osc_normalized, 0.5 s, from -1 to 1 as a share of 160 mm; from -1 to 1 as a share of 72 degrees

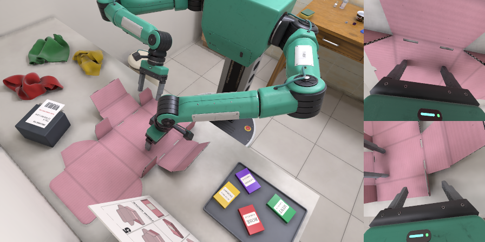R 548 -111 53, 49 14 -86, 0 -99 -16, 92. L 673 49 17, 0 -24 -97, 100 2 0, 92. Base. Camera 1008 375 737, -51 -34 -79, -63 78 6

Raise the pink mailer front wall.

[-0.020, -0.067, -0.041, -0.015, -0.128, -0.021, -0.67, 0.000, 0.000, 0.000, 0.000, 0.000, 0.000, -0.67, 0.000, 0.000, 0.000]
